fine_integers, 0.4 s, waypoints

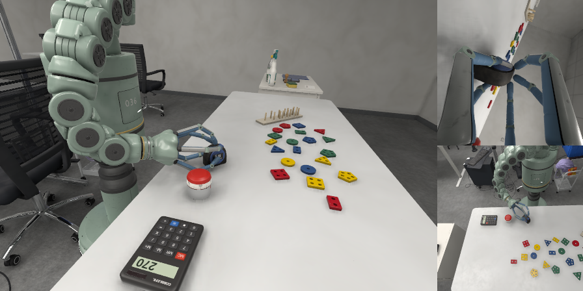R 492 -111 62, 69 69 -21, 53 -30 79, 35, tips 0 -36 190, 22 -7 187, 7 10 183, -14 19 188, -34 -11 190. Camera 638 -682 365, -21 87 -45, 97 25 4
49211,-11147,6189,15338,17991,19105,3542,0,-3622,18991,2249,-731,18732,729,1003,18264,-1359,1870,18759,-3412,-1109,19034

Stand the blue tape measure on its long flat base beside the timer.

49184,-11130,6150,15344,18011,19083,8865,0,-5395,19132,4818,-1616,19164,2894,4044,19116,-3004,4145,19112,-5050,-1619,19179
